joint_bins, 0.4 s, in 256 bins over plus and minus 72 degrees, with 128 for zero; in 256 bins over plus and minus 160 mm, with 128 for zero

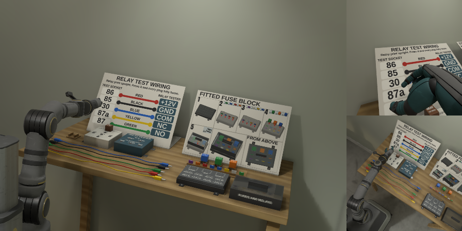R joints -16 8 -6 93 87 -7 -29, 644 111 146, 70 53 -48, 70 -63 34, 23, tips 13 15 104, 13 63 105, 6 37 62. Torso joints 293. Base. Camera -913 -712 640, 93 26 -27, 30 -95 11

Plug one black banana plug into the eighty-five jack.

128 112 124 154 92 174 145 72 128 128 128 128 128 128 128 128 128 128 128 128 128
